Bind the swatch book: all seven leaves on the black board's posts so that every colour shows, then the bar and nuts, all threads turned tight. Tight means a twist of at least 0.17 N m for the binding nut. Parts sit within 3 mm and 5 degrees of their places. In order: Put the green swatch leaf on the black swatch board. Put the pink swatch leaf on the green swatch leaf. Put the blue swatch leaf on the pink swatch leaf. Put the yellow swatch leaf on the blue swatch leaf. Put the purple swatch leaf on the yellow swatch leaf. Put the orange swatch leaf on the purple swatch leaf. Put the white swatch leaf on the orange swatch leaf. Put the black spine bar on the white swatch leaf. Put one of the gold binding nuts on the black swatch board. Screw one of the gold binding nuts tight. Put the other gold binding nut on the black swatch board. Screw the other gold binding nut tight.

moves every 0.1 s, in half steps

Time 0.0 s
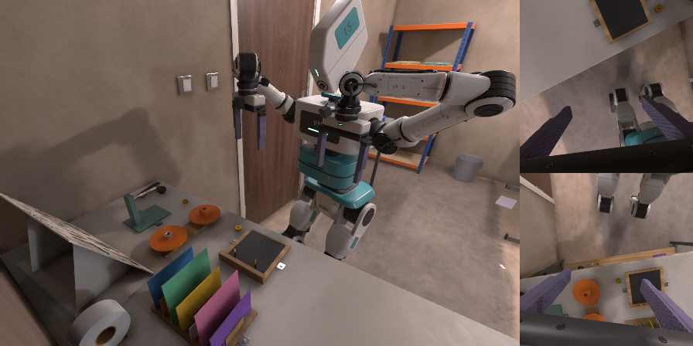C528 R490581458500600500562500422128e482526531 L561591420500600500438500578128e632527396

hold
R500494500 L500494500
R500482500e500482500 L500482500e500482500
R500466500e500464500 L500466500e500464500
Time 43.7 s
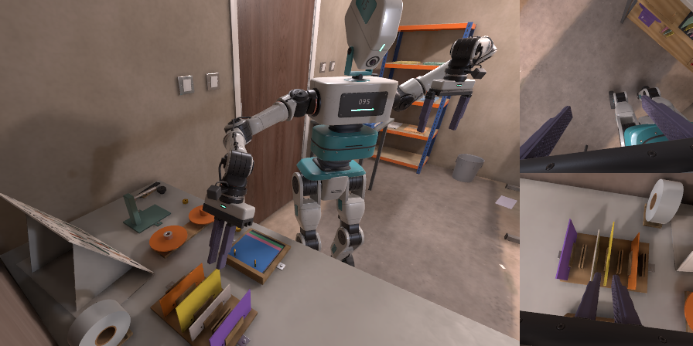C528 R472627360477591465417501556020e480571459 L663572468500600500402500480128e717507521

hold
hold
R497506497
R495516493
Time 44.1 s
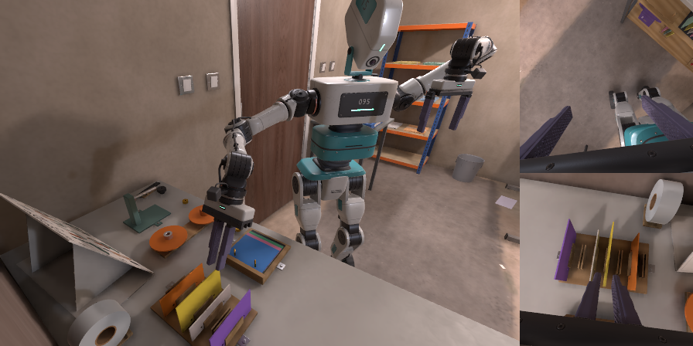C528 R471628360477591465417500556020e480571459 L663572468500600500402500480128e717507521

R494528489
R492534488
R492528490
R494518492
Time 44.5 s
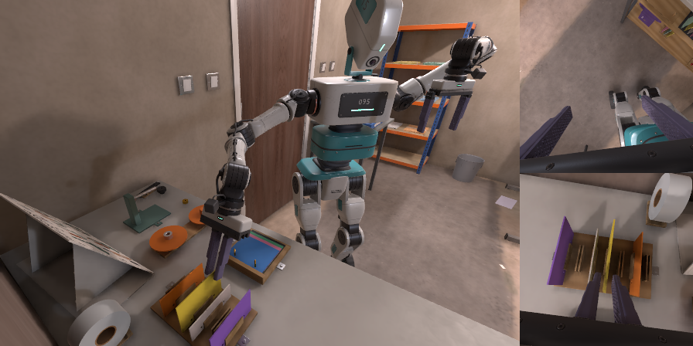C528 R469634357477591465417500556020e483573457 L663572468500600500402500480128e717507521

R497508494
hold
hold
R499500501500500500480
hold
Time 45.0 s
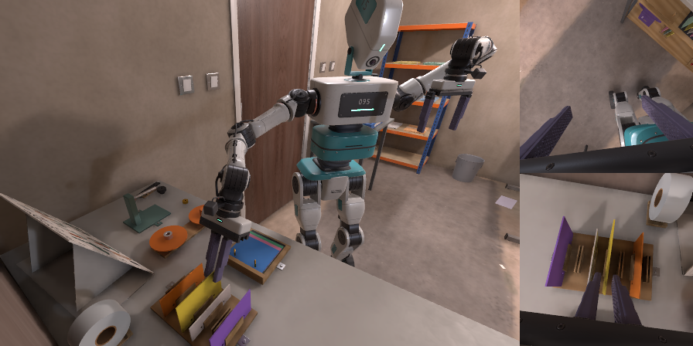C528 R469635357477591465417500555019e483574456 L663572468500600500402500480128e717507521

hold
hold
hold
hold
R503494503
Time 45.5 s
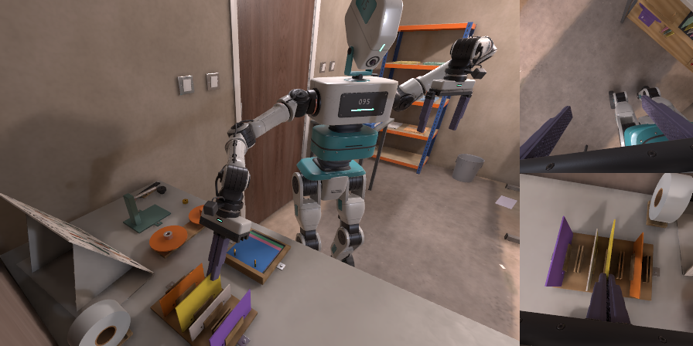C528 R469635357477591465417500555002e483574456 L663572468500600500402500480128e717507521

R506486508
R511476515499498501500
R512468522499496504500
R514468529499490510500
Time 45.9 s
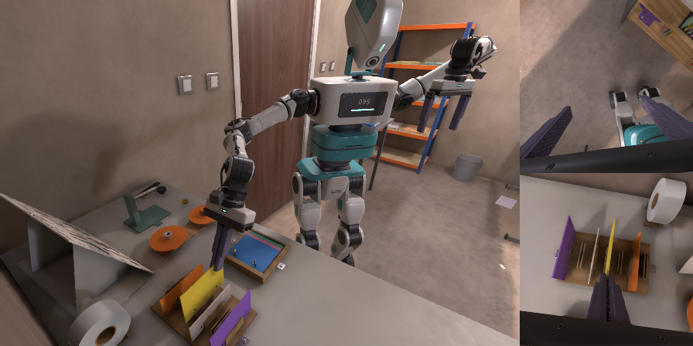C528 R472629361475590463416499554002e480572460 L663572468500600500402500480128e717507521

R513476533498484517500
R510488536497476527500
R509500538495468533500
R509506538493464537500
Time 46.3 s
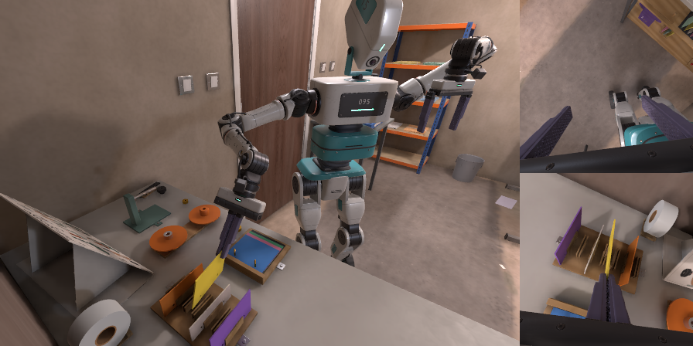C528 R474627369465581454409481536002e472569469 L663572468500600500402500480128e717507521

R509506538493464537500
R509506538493464537500
R509506538493464537500
R511506539493464537500
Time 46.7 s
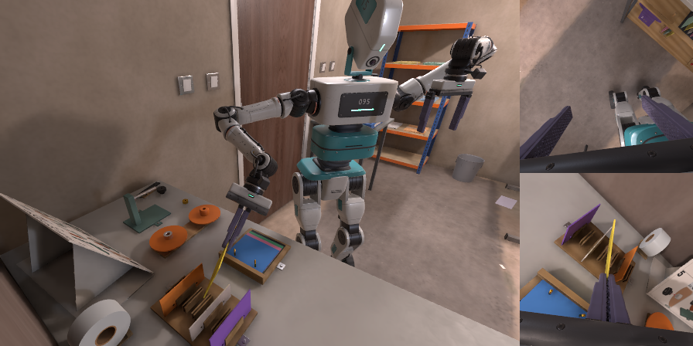C528 R476629377458567439411455513002e467565479 L663572468500600500402500480128e717507521

R512504538493464537500
R513504536492464536500
R515504537492464539500
R515506537492464539500
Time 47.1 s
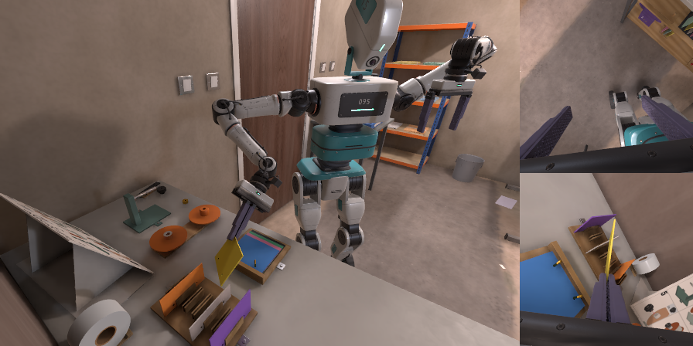C528 R479630386460551424427432493002e464559486 L663572468500600500402500480128e717507521

R515506537492464539500
R516506539493464537500
R518506540493464537500
R519508541492462539500
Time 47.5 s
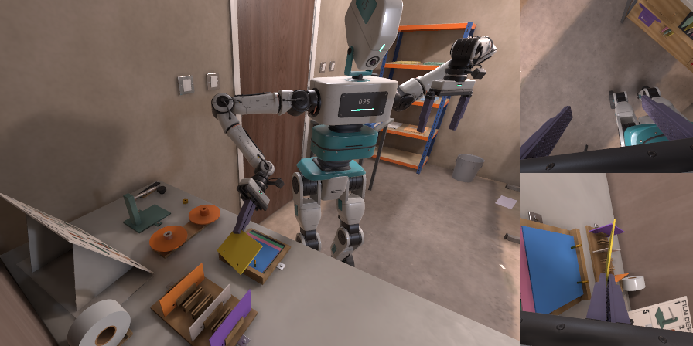C528 R483631395470536412453414480002e463555490 L663572468500600500402500480128e717507521

R519510541491464537500
R521514540492466533500
R519516533496472529500
R512518522497480521500
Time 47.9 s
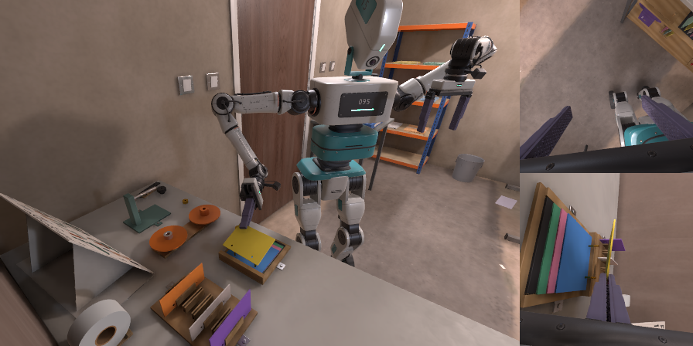C528 R487634403484527405480405477002e462554491 L663572468500600500402500480128e717507521

R506520514498488511500
R503516506499494504500
R501510501
hold
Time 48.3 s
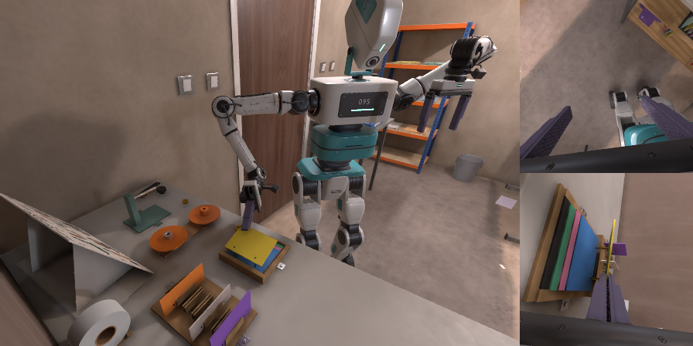C528 R487637404487525404484404477002e463557491 L663572468500600500402500480128e717507521

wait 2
R500500500
R500502500499500501500
R500506500
R499510501
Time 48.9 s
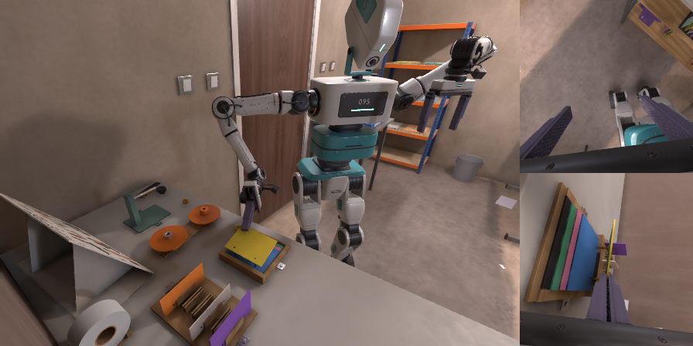C528 R487638404487525404485404477002e463558491 L663572468500600500402500480128e717507521

R500516503
R501518501500502500500
R500518500
R500518500
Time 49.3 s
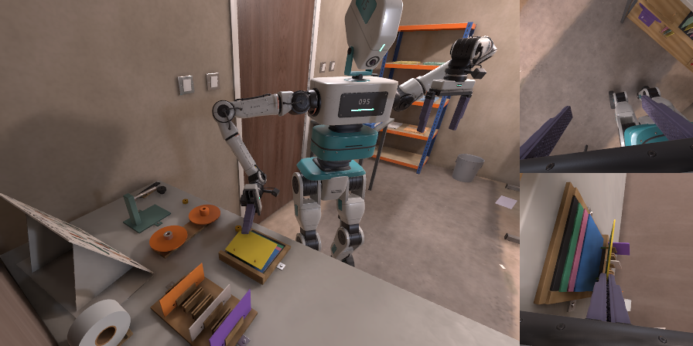C528 R487642404486525404485404477002e463561490 L663572468500600500402500480128e717507521

R500514500
R500508500
hold
hold
R500502500500500500511
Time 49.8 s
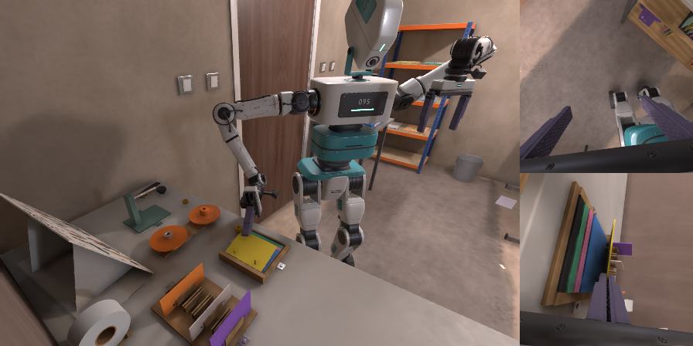C528 R487644404486524404485404478002e463563489 L663572468500600500402500480128e717507521

hold
hold
hold
hold
hold
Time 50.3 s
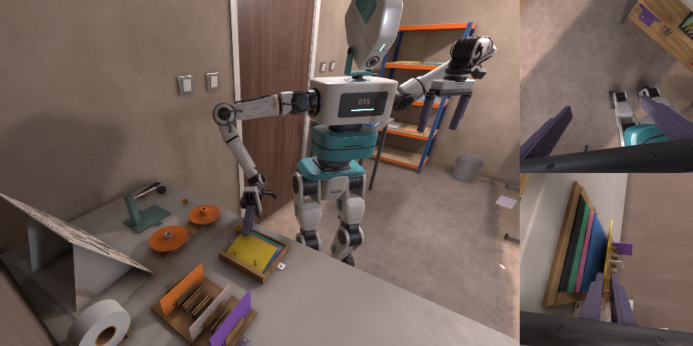C528 R487644404486525404485404478013e463563489 L663572468500600500402500480128e717507521

hold
R501502501503500497500
R503506506506500497500
R508508512506500497500
R514506521506500497500
